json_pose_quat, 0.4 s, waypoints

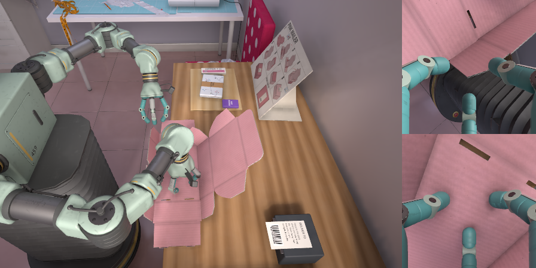R 547 -77 807, 0 0 -100, -100 2 0, 50, tips 0 -33 146, 29 17 146, -28 17 146. L 446 177 867, 5 -58 -81, 7 -81 59, 50, tips 0 33 146, 29 -16 146, -29 -17 146. Base. Camera 581 -545 1586, 5 66 -75, 100 -6 1
{"right": {"position": [0.547, -0.077, 0.807], "rotation": [0.000, 0.698, -0.716, 0.001], "gripper": 0.050, "thumb": [0.000, -0.033, 0.146], "index": [0.029, 0.017, 0.146], "middle": [-0.028, 0.017, 0.146]}, "left": {"position": [0.446, 0.177, 0.867], "rotation": [0.308, 0.951, 0.041, 0.011], "gripper": 0.050, "thumb": [0.000, 0.033, 0.146], "index": [0.029, -0.016, 0.146], "middle": [-0.029, -0.017, 0.146]}, "base": [0.000, 0.000, 0.000]}

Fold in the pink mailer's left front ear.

{"right": {"position": [0.547, -0.077, 0.791], "gripper": 0.052, "thumb": [0.000, -0.034, 0.148], "index": [0.024, 0.014, 0.147], "middle": [-0.034, 0.019, 0.148]}, "left": {"position": [0.412, 0.174, 0.857], "rotation": [0.307, 0.951, 0.036, 0.012], "gripper": 0.051, "index": [0.029, -0.017, 0.146]}}
